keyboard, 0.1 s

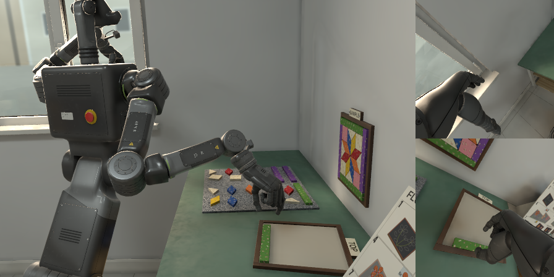R 159 435 906, 0 100 0, 90 0 -44, 25, tips 15 19 124, 15 75 126, 7 43 74, -10 40 66, -21 39 60. L -431 48 1609, 0 100 0, -39 0 -92, 96, tips 15 12 123, 21 -106 124, 4 -106 125, -13 -107 122, -28 -104 102. Base. Camera 527, -1 23 97, 100 4 0

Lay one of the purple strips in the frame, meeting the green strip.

R> d14 r5 w23 q1 x1 L> d1
